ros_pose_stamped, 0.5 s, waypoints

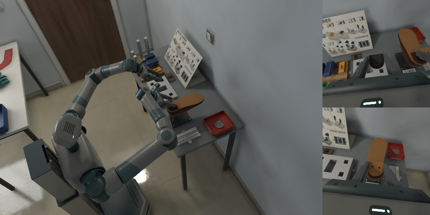R 710 115 228, 69 -8 -72, -11 -99 0, 57. L 734 333 270, 68 -13 -72, -18 -98 0, 57. Base. Camera 228 -854 1586, 23 57 -79, 86 -50 -10
right_pose: {position: {x: 0.7104, y: 0.1149, z: 0.2282}, orientation: {x: 0.925, y: -0.050, z: 0.376, w: 0.021}}
right_gripper: {position: 0.0572}
left_pose: {position: {x: 0.7336, y: 0.3330, z: 0.2704}, orientation: {x: 0.925, y: -0.083, z: 0.370, w: 0.035}}
left_gripper: {position: 0.0570}
base: {forward: 0.0000, left: 0.0000, turn_left: 0.000}

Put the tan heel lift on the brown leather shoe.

right_pose: {position: {x: 0.7102, y: 0.1134, z: 0.2236}, orientation: {x: 0.925, y: -0.050, z: 0.376, w: 0.021}}
right_gripper: {position: 0.0471}
left_pose: {position: {x: 0.7334, y: 0.3333, z: 0.2704}, orientation: {x: 0.925, y: -0.083, z: 0.370, w: 0.035}}
left_gripper: {position: 0.0470}
base: {forward: 0.0003, left: 0.0002, turn_left: 0.000}
